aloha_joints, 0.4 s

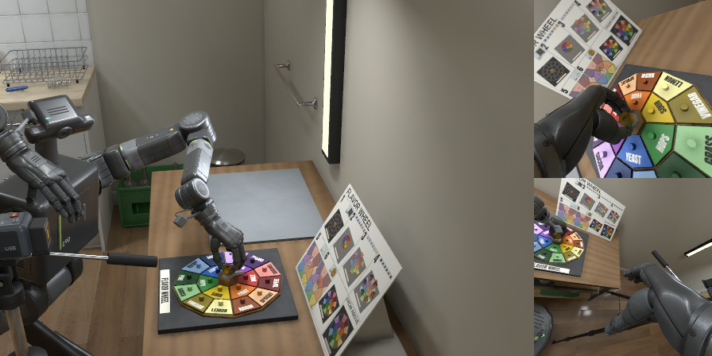R joints 165 64 -81 115 119 -115 58, 267 -274 394, -1 1 -100, 100 0 -1, 96, tips 15 -12 123, 21 106 124, 4 106 125, -13 107 122, -28 104 102. L joints 120 30 -110 111 67 -66 81, 526 63 74, 0 0 -100, -99 12 0, 22, tips 15 -27 124, 24 -64 125, 6 -64 126, -10 -41 58, -21 -41 53. Torso joints 186. Base. Camera 1021 -1233 997, -25 87 -43, 96 28 -1
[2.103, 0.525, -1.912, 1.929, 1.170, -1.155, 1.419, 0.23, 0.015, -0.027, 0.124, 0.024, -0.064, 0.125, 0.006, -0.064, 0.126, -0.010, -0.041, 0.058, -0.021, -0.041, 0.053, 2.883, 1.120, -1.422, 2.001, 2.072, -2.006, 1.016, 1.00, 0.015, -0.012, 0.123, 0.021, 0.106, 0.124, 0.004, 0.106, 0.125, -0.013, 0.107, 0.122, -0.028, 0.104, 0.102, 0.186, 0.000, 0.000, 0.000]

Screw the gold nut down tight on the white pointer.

[2.031, 0.665, -1.868, 1.823, 1.552, -0.794, 0.375, 0.07, 0.015, -0.036, 0.122, 0.023, -0.060, 0.123, 0.006, -0.058, 0.123, -0.010, -0.041, 0.057, -0.021, -0.042, 0.051, 2.881, 1.122, -1.423, 2.005, 2.071, -2.004, 1.016, 1.00, 0.015, -0.012, 0.123, 0.021, 0.106, 0.124, 0.004, 0.106, 0.125, -0.013, 0.107, 0.122, -0.028, 0.104, 0.102, 0.187, 0.000, 0.000, 0.000]
